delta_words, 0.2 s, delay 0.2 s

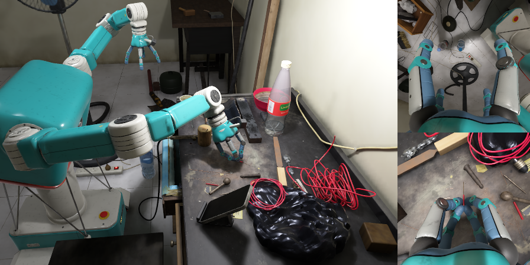R 125 613 708, 46 82 -34, -89 41 -22, 5, tips 0 -12 123, 12 0 123, 0 7 122, -7 0 122. L -256 501 1244, 0 100 0, 10 0 -100, 126, tips 0 73 123, 73 0 123, 0 -73 123, -73 0 123. Camera 647, 0 59 81, 100 0 0

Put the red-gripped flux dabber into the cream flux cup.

R left 21 up 76 away 39 tipaway 1 ccw 9 tipleft 1 close 5t500500500i500500500m500491495r509500495
